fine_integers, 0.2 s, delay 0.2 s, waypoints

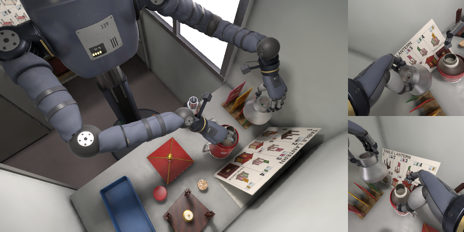R 525 243 288, -13 58 -81, 98 22 1, 75, tips 15 2 124, 24 92 126, 7 92 125, -10 40 66, -22 39 60. L 546 423 341, -1 0 -100, -99 10 1, 50, tips 15 -15 124, 21 -81 126, 4 -80 125, -13 -74 122, -27 -76 109. Base. Camera 690 -97 1064, -38 24 -89, 58 82 -2
52457,24300,28807,-16211,-20315,-5378,7535,1522,160,12393,2383,9200,12564,650,9190,12534,-989,4005,6612,-2168,3862,5988,54553,42327,34095,21007,-23263,-27,5021,1497,-1542,12424,2091,-8128,12557,404,-7999,12531,-1253,-7427,12203,-2722,-7647,10910,0,0,0

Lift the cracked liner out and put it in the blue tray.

52887,26481,28788,-16035,-20641,-5114,7531,1540,171,12393,2405,9250,12486,647,9194,12530,-1003,3986,6560,-2119,3867,5905,54509,42195,34173,21039,-23276,-40,3502,1698,-4034,11922,2053,-6649,12350,399,-7182,12430,-1253,-7410,12199,-2716,-7633,10910,3,2,-5
